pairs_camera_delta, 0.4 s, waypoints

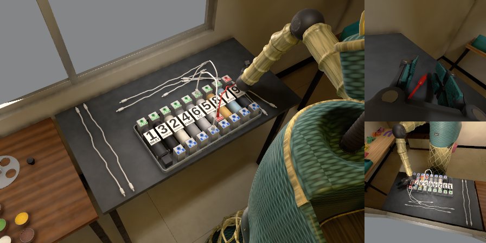R 392 -305 1731, 33 -47 82, 93 31 -19, 44. Base. Camera 1295, 2 -58 -82

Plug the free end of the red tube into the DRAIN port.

position x=+3 y=+13 z=+16 rotation rx=-2.9 ry=+8.3 rz=+14.1 grip=-17 | base forward=+0 left=+0 turn_left=+0.0
